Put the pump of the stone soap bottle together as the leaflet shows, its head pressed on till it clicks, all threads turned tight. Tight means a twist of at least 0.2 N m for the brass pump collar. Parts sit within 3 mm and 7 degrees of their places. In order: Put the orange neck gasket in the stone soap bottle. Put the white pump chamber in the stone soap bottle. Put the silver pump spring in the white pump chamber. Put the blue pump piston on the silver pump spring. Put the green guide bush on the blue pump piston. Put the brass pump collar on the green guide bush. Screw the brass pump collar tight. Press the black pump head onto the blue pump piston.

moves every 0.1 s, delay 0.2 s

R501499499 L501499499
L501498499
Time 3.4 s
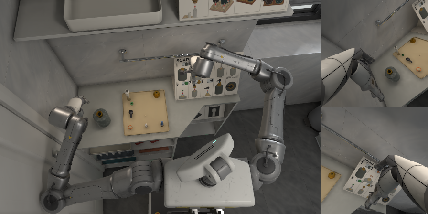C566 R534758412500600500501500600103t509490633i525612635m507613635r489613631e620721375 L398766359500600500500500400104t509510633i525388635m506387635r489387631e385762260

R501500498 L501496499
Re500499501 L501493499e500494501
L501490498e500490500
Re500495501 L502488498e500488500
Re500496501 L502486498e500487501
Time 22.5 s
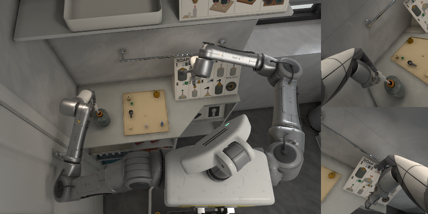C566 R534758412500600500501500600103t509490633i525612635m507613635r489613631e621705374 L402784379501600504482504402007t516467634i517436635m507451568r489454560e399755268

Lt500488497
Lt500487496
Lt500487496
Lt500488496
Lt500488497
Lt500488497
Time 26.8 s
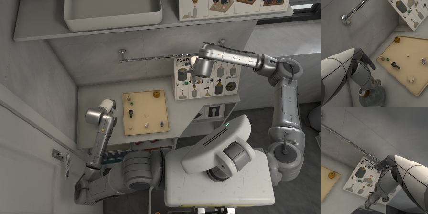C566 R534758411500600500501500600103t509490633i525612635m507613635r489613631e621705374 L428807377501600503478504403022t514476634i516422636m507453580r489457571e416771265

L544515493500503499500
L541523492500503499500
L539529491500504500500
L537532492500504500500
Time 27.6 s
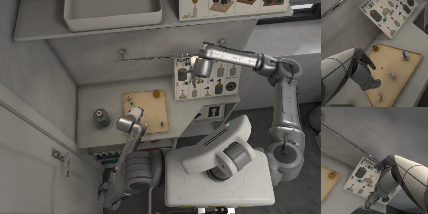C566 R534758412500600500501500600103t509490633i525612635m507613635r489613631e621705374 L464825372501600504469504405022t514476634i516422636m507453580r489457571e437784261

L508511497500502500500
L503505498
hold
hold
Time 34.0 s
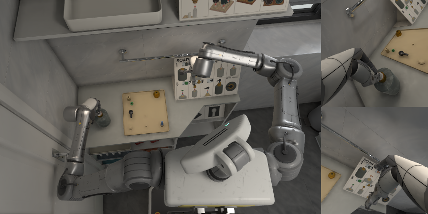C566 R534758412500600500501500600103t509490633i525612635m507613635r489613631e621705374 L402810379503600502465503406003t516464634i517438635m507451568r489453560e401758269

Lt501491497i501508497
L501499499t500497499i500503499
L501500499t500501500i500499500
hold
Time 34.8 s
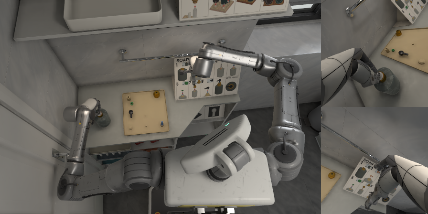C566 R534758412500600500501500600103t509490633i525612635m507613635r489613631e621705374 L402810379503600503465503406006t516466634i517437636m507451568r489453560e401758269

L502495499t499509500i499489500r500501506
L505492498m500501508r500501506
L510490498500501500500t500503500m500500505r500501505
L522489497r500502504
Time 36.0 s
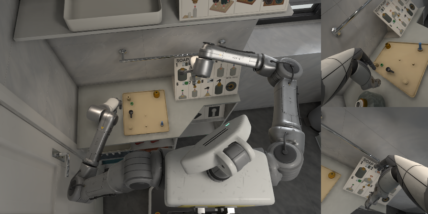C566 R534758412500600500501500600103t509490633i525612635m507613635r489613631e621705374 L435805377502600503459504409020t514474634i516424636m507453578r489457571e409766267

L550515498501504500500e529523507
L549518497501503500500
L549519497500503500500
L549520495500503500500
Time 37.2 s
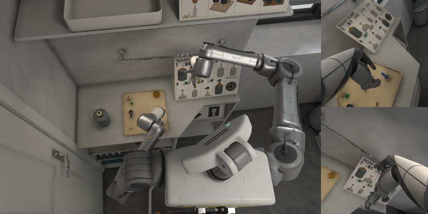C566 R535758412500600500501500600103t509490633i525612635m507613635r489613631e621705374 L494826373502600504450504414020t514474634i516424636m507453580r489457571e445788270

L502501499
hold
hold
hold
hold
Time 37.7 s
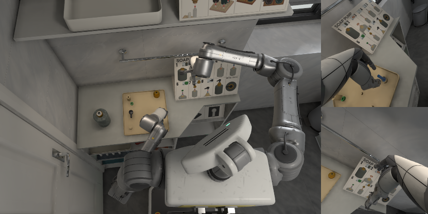C566 R534758412500600500501500600103t509490633i525612635m507613635r489613631e621705374 L496828372502600504449504414020t514474634i516424636m507453580r489457571e448789270

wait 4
L500500499
hold
L500499499
hold
Lt500499500i500503500
L500502499t501495500i500506500
L500505500i500506500
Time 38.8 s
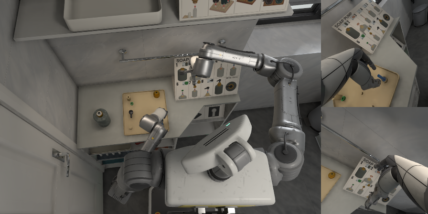C566 R534758412500600500501500600103t509490633i525612635m507613635r489613631e621705374 L496828372502600504449504414020t514474634i516424636m507453580r489457571e447789270

L500507500t501496500i500506499
L500507499t500496500i500506499e505502499
L500507498i500505500
L501506499t500497500
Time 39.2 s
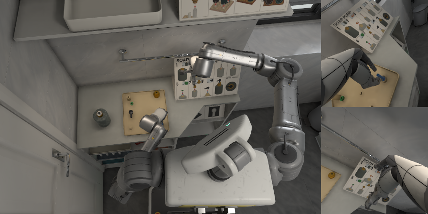C566 R534758412500600500501500600103t509490633i525612635m507613635r489613631e621705374 L495831373502600504449504414011t515469634i517432635m507453580r489457571e448789270

L501504500t501496500i501504500
L500503499t501496500i501505500
L500501499t501496500i501505500
L501500499500499500500t500496500i500505500
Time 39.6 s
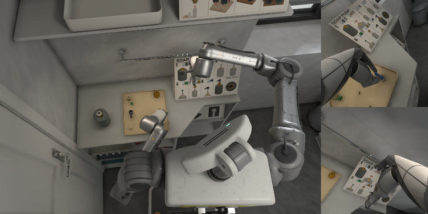C566 R534758411500600500501500600103t509490633i525612635m507613635r489613631e621705374 L495833373502600504449504414004t516465634i517437635m507453580r489457571e449789269

L501499499t500499499i500502499
L500499499500500500500t501495498i501506497m500500499r500500499
L500499499t501490497i502510496m500500496r500500497
L500497499t501489497i502510497
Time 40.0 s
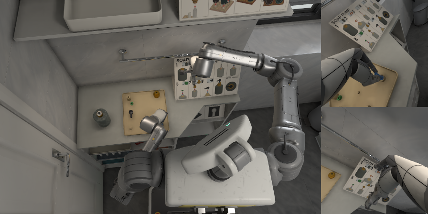C566 R535758412500600500501500600103t509490633i525612635m507613635r489613631e621705374 L495834372502600504450504414001t516464634i517440636m507453580r489457571e450790269

L501493499t501489497m500500497r500500497
L500488499t500490497i501510496m500500497r500500497
L495482500t501490497m500500497r500500497
L488478502500499500500t500490497m500500497r500500497
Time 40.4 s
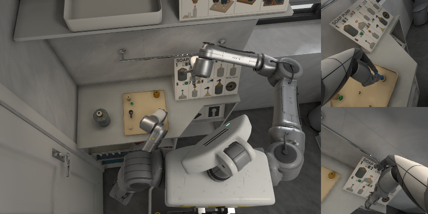C566 R534758412500600500501500600103t509490633i525612635m507613635r489613631e621705374 L495832372502600504450504414000t516462634i518440636m507453576r489457567e449790269

L478474504500498500500t501490497m500500497r500499497
L468470506500498500500t501490497m500500497r500499497
L462468506500498500500t501490497m500500497
L460468506500497500500t501490497m500500497r500499498
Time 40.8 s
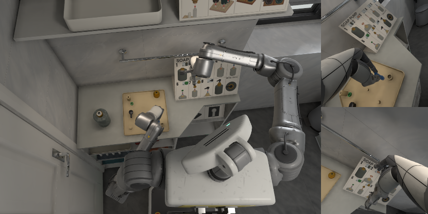C566 R535758411500600500501500600103t509490633i525612635m507613635r489613631e621705374 L490824374502600504451505413000t516462634i518441635m507453572r489456564e444788270

L459468505500496500500t501490497m500499497
L459469504500496500500t501490497r500499499
L458471502500497500500t501490497r500498499
L456474499500497500500t501490497e473482500
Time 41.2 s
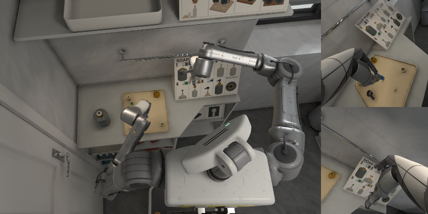C566 R534758412500600500501500600103t509490633i525612635m507613635r489613631e621705374 L471808377502600504456505411000t516462634i518441635m507452568r489455561e431783273

L453480498500496500500t501490497
L451485498500496500500t501490497
L450491499500497501500t501490497
L449494500500498501500t501490497
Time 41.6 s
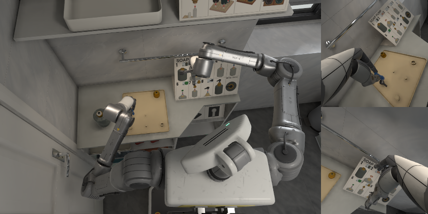C566 R534758412500600500501500600103t509490633i525612635m507613635r489613631e621705374 L451799377502600505460505408000t516462634i518441635m507451568r489453560e419775271

L449497501500498501500t500490497e481482496
L449497502500498500500t500490497e484484499
L450498503500498500500t500490497
L451499503500498501500t500490497
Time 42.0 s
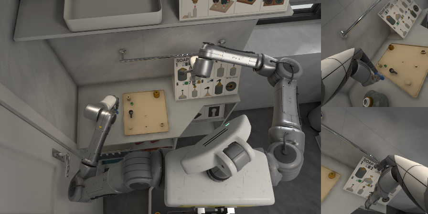C566 R534758412500600500501500600103t509490633i525612635m507613635r489613631e621705374 L428797378502600505463505407000t516462634i518441635m507451568r489453560e409766268

L457500502t500490497
L466501501t500490497
L477502501t500490497
L486502501500499501500t500490497
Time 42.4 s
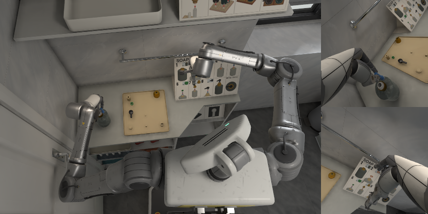C566 R534758412500600500501500600103t509490633i525612635m507613635r489613631e621705374 L408797379502600504465505406000t516462634i518441635m507451568r489453560e403759267

L494500500t500490497
Lt500490497
Lt500490497
Lt500490497
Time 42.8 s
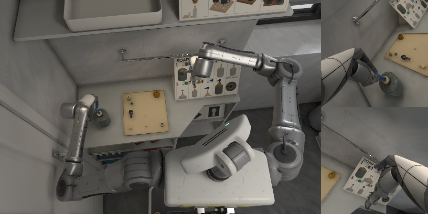C566 R534758412500600500501500600103t509490633i525612635m507613635r489613631e622705374 L402798380501600504466504406000t516462634i518441635m507451568r489453560e401757268

Lt500490497
Lt500490497
L502499499t500490497
Lt500490497
Lt500490497
Lt500490497
Lt500490497
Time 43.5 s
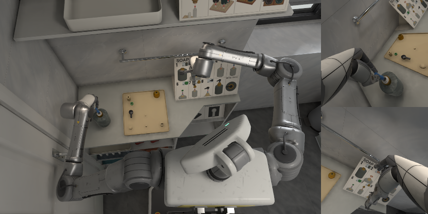C566 R534758412500600500501500600103t509490633i525612635m507613635r489613631e621705374 L402798380501600504466504406000t516462634i518441635m507451568r489453560e401757268

Lt500490497
Lt500490497
Lt500490497
Lt500490497
Lt500490497
Lt500490497
Lt500489497
Lt500489497
L502500499t500489497
L502502499t500490497
L501504499t500490497
L501505499499500500500t500490497
L501506499t500490497
L501508499499500500500t500490497
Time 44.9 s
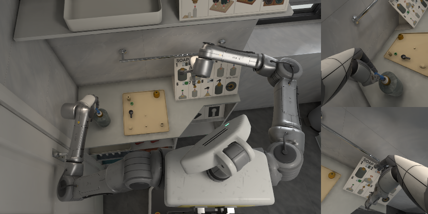C566 R534758412500600500501500600103t509490633i525612635m507613635r489613631e621705374 L402800380501600504466504406000t516462634i518441635m507451568r489453560e401758268

L501509499499500500500t499490497
L501507499499500500500t499490497
L501503499t499490497
Lt499490497
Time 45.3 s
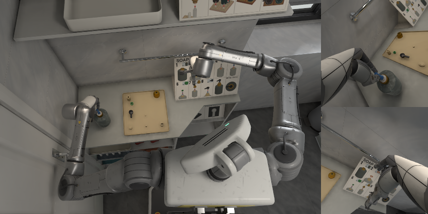C566 R534758412500600500501500600103t509490633i525612635m507613635r489613631e621705374 L402804380501600502466502406000t516462634i518441635m507451568r489453560e402758269

Lt499490497
Lt499490497
Lt499490497
Lt499491497i501507498m500500501
Lt497503501i500492502m499503512r500501501
Lt495520503i501478504m498496539r500502503
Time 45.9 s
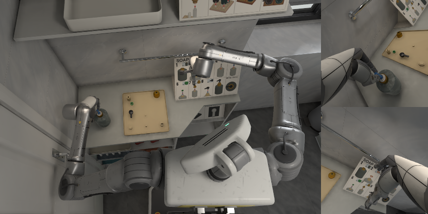C566 R534758412500600500501500600103t509490633i525612635m507613635r489613631e621705374 L402805380501600502466502406000t516462634i517441635m507451568r489453560e402759269

Lt493536502i503457501m499460561r500501506
Lt493541498i504462499m503442552r500501506
Lt496528496i503478498m501445524r500501506
Li503488497m500476504r500501505
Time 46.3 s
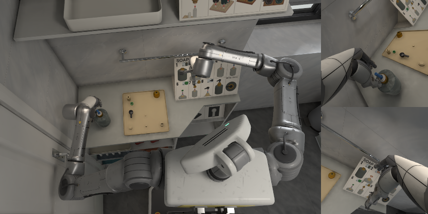C566 R534758412500600500501500600103t509490633i525612635m507613635r489613631e621705374 L402805380501600502466502406053t512489637i521406639m508433624r489455565e402759269

Li504493498m500487499r500501504
hold
L501496499t501496501i501502500m500504500
L502490499t501493501i500506501m500511500
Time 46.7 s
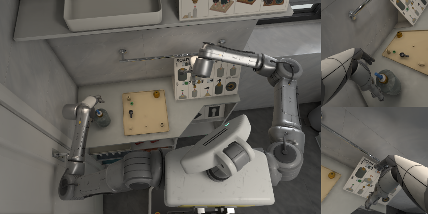C566 R534758412500600500501500600103t509490633i525612635m507613635r489613631e621705374 L402805380501600502466502406103t509509633i525389635m507391636r489456571e402759269

L504485500500501500500t502490500i500509500m500512500e498498505
L508484502500503501500t502490500i500510500m500509500
L517486507500504501500t501491500i500510500m500509500
L528488513500506502500t501491500i500510500m500510500
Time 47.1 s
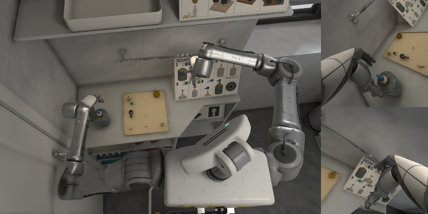C566 R534758411500600500501500600103t509490633i525612635m507613635r489613631e621705374 L403800380501600502465502406084t510500634i526397636m507401635r489456571e402758269

L536493520501508502500t502490500i500510500m500511500
L541498525501509502500t502491500i500510500m500511500
L541506527501510502500t502491500i500510500m500505500
L538514529501510503500t501491500i500505500m500505500
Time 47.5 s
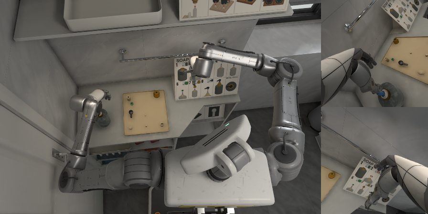C566 R534758411500600500501500600103t509490633i525612635m507613635r489613631e621705374 L415797387498600502455501411060t512488634i526410636m507414636r489456571e401758276

L534522528502510503500t500497500i500505500
L531529526502511502500t500497500e520515531
L527535521502511502500t500498499i500503499m500502499r500500499
L527539516502510502500t500492499i500505499m500504499r500500497
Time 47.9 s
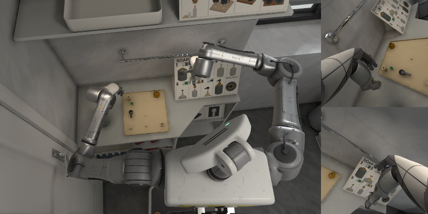C566 R534758412500600500501500600103t509490633i525612635m507613635r489613631e621705374 L431805400495600504442500418044t514480634i526419636m507421636r489456571e406763291

L525541511503510503500t500501500i500501500m499500500r500501500
L523543507503510503500t500501501m500498501r500500501
L518540504503508502500i500498500
L512534501502506501500i500499500
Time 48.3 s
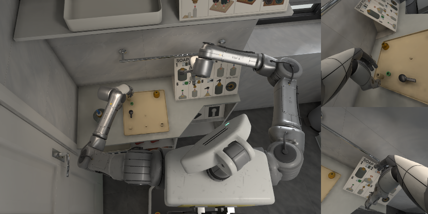C566 R534758412500600500501500600103t509490633i525612635m507613635r489613631e621705374 L442822407492599507430500429038t514477634i526422635m507422635r489457570e414768300

L507526499501505501500
L503518499501504501500
L502510499
hold
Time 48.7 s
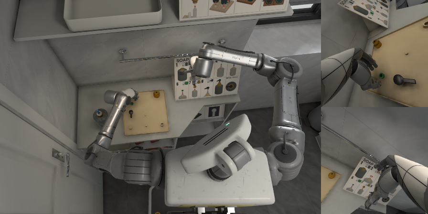C566 R534758412500600500501500600103t509490633i525612635m507613635r489613631e621705374 L446836408491599510424499436041t514478635i526421635m507421636r489456571e420772303

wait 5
L501499499
hold
hold
L501503499t501497500i500502500m500503500
